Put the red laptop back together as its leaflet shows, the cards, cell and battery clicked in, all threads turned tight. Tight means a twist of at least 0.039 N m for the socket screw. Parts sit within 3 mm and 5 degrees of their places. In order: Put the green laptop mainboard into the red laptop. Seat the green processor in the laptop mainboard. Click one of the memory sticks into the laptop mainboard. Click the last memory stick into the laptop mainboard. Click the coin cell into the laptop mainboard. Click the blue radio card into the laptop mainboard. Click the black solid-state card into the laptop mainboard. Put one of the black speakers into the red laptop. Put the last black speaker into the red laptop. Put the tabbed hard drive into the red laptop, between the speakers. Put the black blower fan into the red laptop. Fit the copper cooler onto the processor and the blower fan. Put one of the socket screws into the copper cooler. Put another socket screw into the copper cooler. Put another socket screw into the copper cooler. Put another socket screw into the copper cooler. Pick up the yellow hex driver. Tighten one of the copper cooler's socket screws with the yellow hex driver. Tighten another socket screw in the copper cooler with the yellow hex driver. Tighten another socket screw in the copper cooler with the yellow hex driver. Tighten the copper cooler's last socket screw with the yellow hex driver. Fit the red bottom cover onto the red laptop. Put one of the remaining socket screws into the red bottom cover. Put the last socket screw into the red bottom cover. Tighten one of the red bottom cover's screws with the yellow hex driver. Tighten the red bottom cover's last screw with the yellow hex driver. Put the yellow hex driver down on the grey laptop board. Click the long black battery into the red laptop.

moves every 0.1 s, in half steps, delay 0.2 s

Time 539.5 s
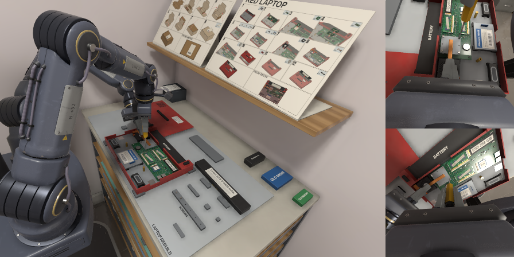C533 R463625426500600500494500400016e438529361 L456646446541570442419500442000e366561482

R500502496500622500500
R498502496500622498500
R498502496500620498500
R498502496500624500500
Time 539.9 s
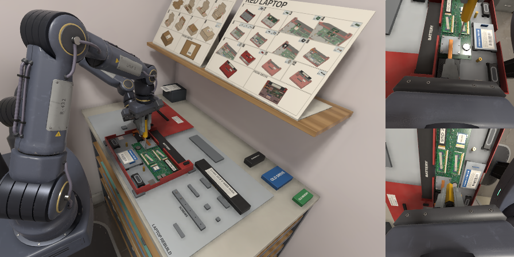C533 R463625425500600500421500439016e430529364 L456646446541570442419500442000e366561482

R500502496500622500500
R498502496500624500500
R498502496498616500500e427526544
R498500498500576500500e431528542
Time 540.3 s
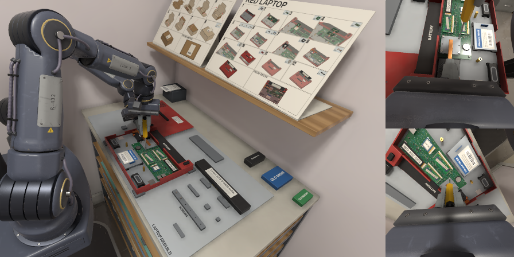C533 R463625425500600500402500520016e421530368 L456646446541570442419500442000e366561482

R498498498498526498500
R500496498500482498500
R502492496500452500500
R502492496500418500500
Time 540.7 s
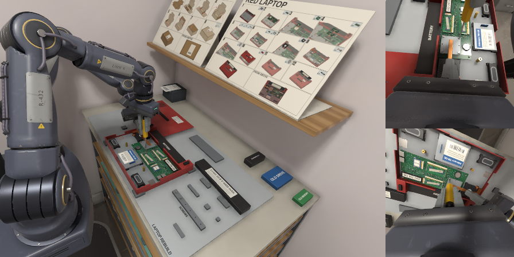C533 R462624425500600500411500546016e413534373 L456646446541570442419500442000e366561482

R502494498500392500500
R502496498500380500500
R502498498500374500500
R500498500500374500500
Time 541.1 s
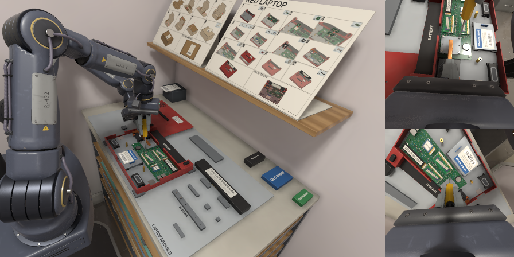C533 R463624425500600500402500478016e421530368 L456646446541570442419500442000e366561482

R500498500500376500500
R500498500500376500500
R502498498500376500500
R500498498500376500500
